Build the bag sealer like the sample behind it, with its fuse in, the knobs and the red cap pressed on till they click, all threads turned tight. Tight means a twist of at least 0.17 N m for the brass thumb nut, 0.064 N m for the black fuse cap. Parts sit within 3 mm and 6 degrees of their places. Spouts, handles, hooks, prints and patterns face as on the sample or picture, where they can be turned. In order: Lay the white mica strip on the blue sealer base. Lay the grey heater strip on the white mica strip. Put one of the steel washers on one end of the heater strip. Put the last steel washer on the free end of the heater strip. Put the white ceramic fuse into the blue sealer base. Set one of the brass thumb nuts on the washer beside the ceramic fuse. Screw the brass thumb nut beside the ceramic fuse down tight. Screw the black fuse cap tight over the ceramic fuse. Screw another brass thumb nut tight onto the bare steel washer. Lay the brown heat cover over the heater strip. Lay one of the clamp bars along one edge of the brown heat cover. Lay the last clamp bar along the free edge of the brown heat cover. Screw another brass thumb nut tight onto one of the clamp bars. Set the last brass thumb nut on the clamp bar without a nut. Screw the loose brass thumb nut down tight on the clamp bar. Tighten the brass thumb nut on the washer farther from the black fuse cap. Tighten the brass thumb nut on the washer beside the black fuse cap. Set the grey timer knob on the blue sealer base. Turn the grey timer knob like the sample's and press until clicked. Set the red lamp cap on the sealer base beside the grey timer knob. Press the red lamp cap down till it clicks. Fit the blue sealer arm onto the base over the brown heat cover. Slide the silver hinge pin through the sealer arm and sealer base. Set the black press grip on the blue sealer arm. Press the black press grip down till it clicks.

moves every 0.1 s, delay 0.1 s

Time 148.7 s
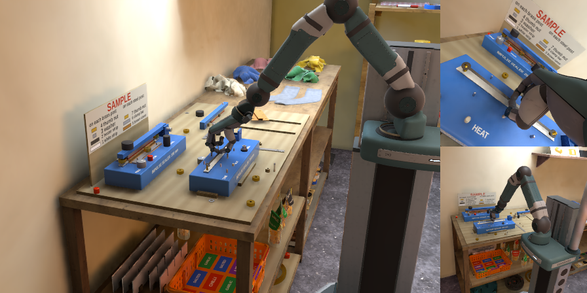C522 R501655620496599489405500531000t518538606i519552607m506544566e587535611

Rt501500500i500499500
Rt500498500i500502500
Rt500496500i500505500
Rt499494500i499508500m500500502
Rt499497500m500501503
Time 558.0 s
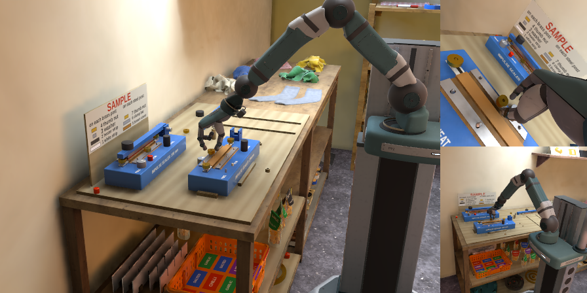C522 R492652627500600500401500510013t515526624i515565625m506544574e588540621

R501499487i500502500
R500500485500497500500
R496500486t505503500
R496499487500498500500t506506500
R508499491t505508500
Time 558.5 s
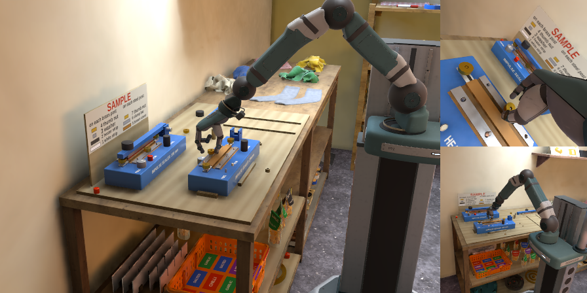C522 R492652620501600500400501506019t514521625i515567625m506544574e587541618

R520500496
R517500503500501501500t500501500
R505499509500502500500t498499500
R500501513500502499500t498498500
R501501516500503500500i499498500
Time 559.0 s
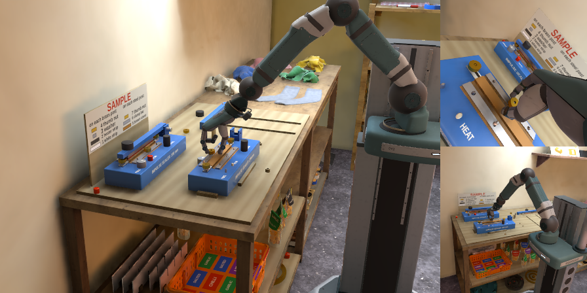C522 R496652620500600500400500507014t516527625i516569626m506544574e589538618

R505500516500503500500i499496500
R505500514i499494499
R492501509i500493499
R480500504500501500500i500495499
R484501497500500500500i500499500
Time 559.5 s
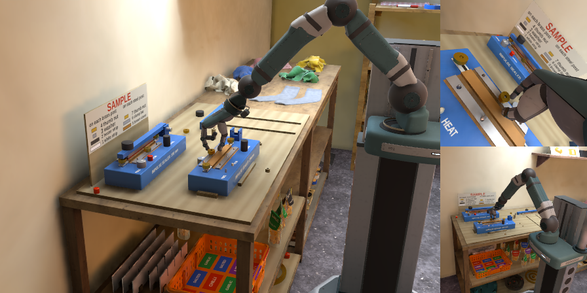C522 R495652627500600500401500510013t515527625i515566625m506544574e589539620

R495500492500498500500i500501500
R500499487
R499499485500498500500i500501500
R496500486500497500500t504504499
R496499488t505506499
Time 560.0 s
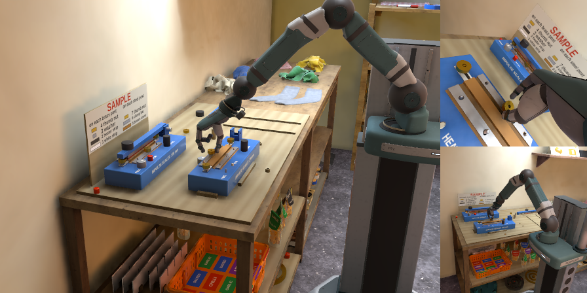C522 R492652622501600500400501507018t512522625i515567625m506544574e587541619

R508499491500499501500t504508499
R520499496
R517500503500501500500t500502500
R505500509500502500500t499499500
R499501513500502499500t499498500
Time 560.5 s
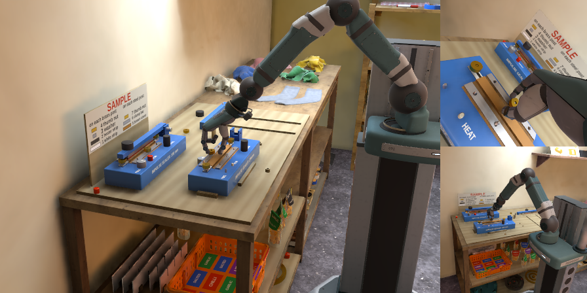C522 R497652619500600500400500506013t517528624i516569626m506544574e589538618

R501501516500503499500t499498500
R506501516500503500500
R505501514500503500500i500494499
R492500509i500493499
R479500504i500494499
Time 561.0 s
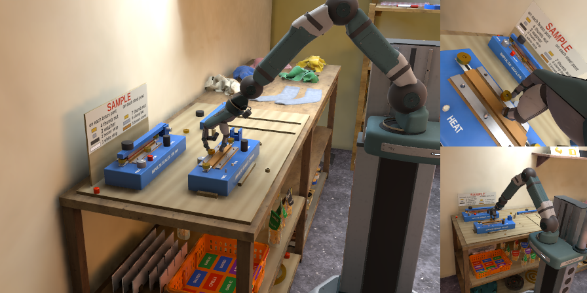C522 R497652626500600500401500511014t516526624i515568625m506544574e590538620

R483501497500499500500i500499500
R496500491500498500500i500501500
R501498487500497500500i500502500
R499499485500497500500t504502500
R495500486
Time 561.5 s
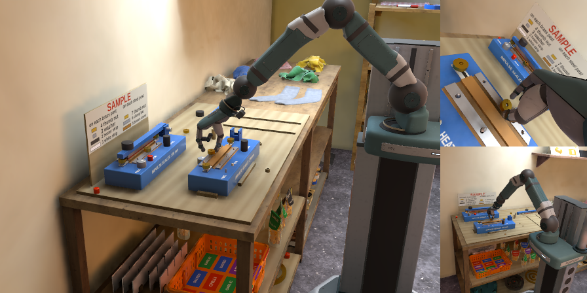C522 R492652623501600500400501508017t512523624i515567625m506544574e587540619

R496500488500498501500t505506500
R508499492t504508499
R521499496t503508499
R517499503500501500500t500502499
R505500509500502500500t498499500
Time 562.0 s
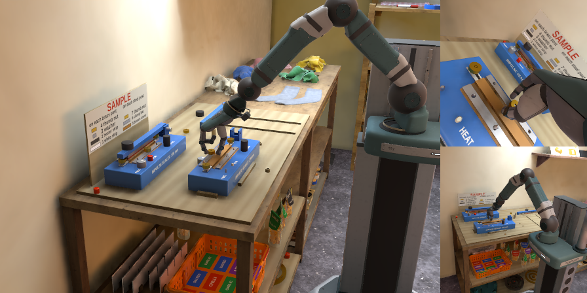C522 R496652619500600500400500505012t517529624i515567625m506544574e589539617

R499501513500502499500t498498500
R501501516500503499500
R506501515500503500500i499496500
R505501513500503500500i500494499
R492500509i500493499
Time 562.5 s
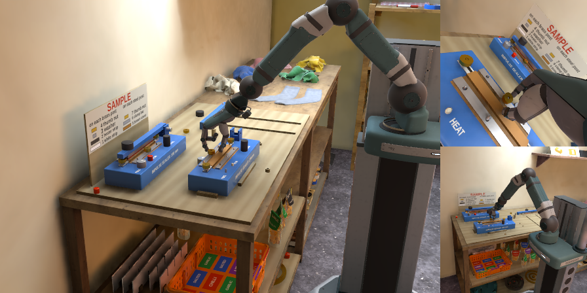C522 R497652625499600500400499510016t515527624i514572626m506544574e590538620

R479500505i501493499
R483501498500499499500i500499500
R495500491500498500500i500501500
R501499487500497501500i500502500
R500499485
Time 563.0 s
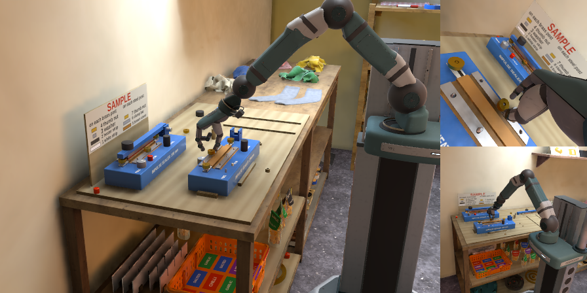C522 R492652625500600500400500509015t511525624i515566625m506544574e587541620

R496500486500498500500t505503500
R496500488500498500500t506505500
R508499491t506507500
R520499495t503507499
R517499503t500502500
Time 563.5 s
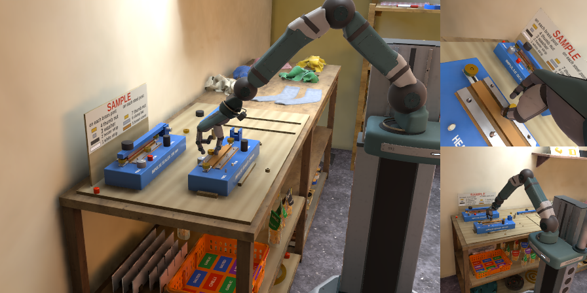C522 R494652619500600500400500505014t517527625i515567625m506544574e587540618

R505500508500501500500t498499500
R499501507
R500501505t498499500
Ri499498500
Ri499497500
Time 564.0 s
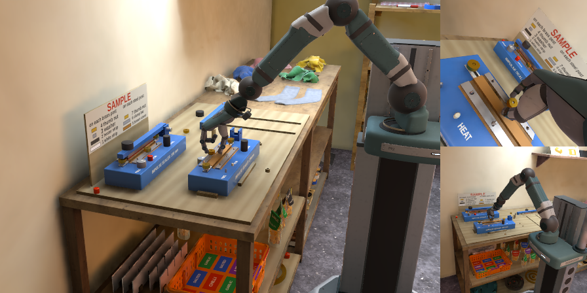C522 R496652620500600500400500506015t515527624i516570626m506544574e589538618

Ri499496500
Ri499495499
hold
R501501504500501500500i500494499
R502501510500502500500i500493499
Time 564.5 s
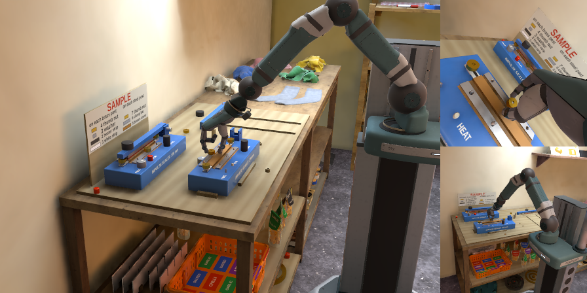C522 R496652621500600500400500506015t515527624i515570626m506544574e589538618

R504501514500503499500
R507501515500503499500i500492498
R502501512i501491498
R486500507500501500500
R479500501i501494499
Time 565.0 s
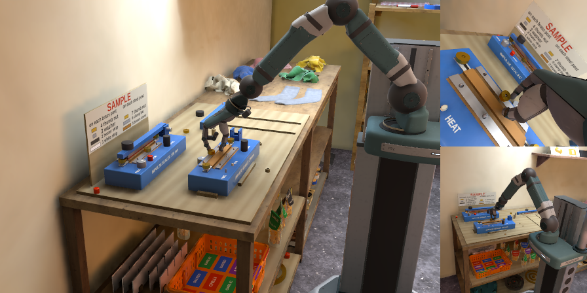C522 R496652627500600500401500510012t515527624i515565625m506544574e590538620

R488500495500499500500i500501500
R499500490500498500500i500504501
R501499486500498500500t502501500i499505501
R498500485500498500500t504502500
R494500486500498501500t506504499i500502500
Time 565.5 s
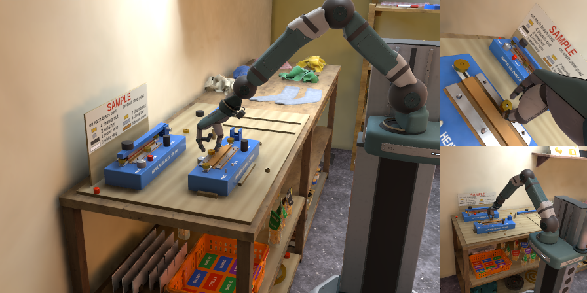C522 R492652623501600500400501508017t511522625i515566625m506544574e587540619

R500500489500498501500t506506499
R514499493t504508499
R521499499
R513500505500501500500t499500500
R502500510500502500500t498498500
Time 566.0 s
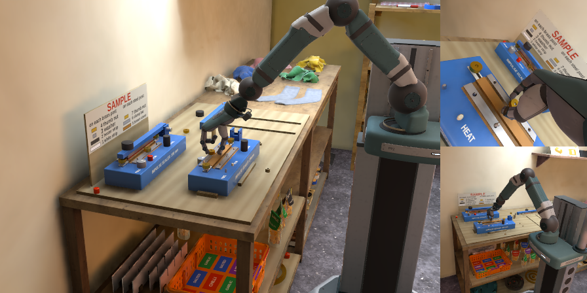C522 R497651619499600500400499506012t517528624i516568625m506544574e589538618

R499501514500503499500
R502501517500503499500i499497500
R506501516500503499500
R501501512i499493499
R486501507500501500500i500493499
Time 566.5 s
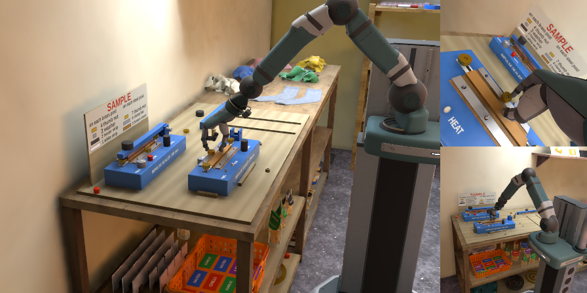C522 R497652626500600500401500510015t515526624i515570626m506544574e590538620

R479501502
R488500495500499500500i500501500
R499499489500498500500
R501499486500497501500
R497500486t503503500
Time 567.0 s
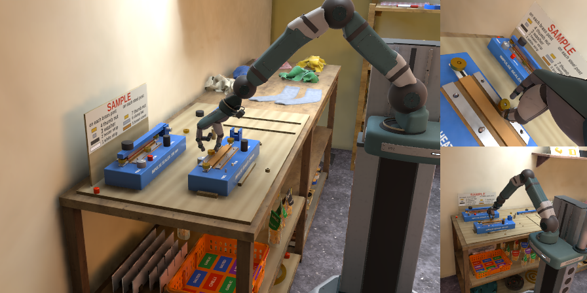C522 R492652624500600500400500509016t512524624i515567625m506544574e587540620

R494500486500498500500
R500500488500498500500t505507500
R514500492t506509499
R521500499t502505499
R512499506500501500500t499500500
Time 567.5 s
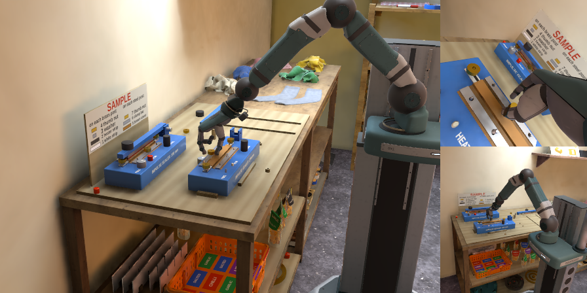C522 R495652619500600500400500505012t517528624i515567625m506544574e588539617

R502500511500502500500
R499501514500503499500
R503501516500503499500t499499500
R507501517500503500500i499496499
R501501513i500493499
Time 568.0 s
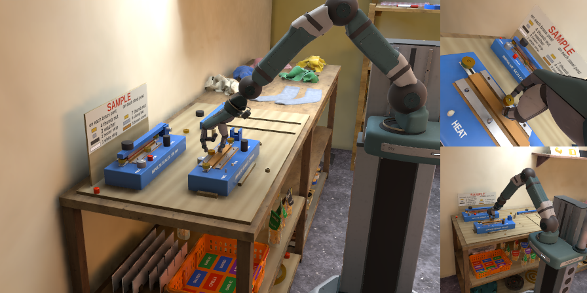C522 R497652624500600500400500509016t515527624i515572626m506544574e589538619

R486500507
R479500501
R488501495i500501500
R499500490500498500500
R501499486500497500500t502502500
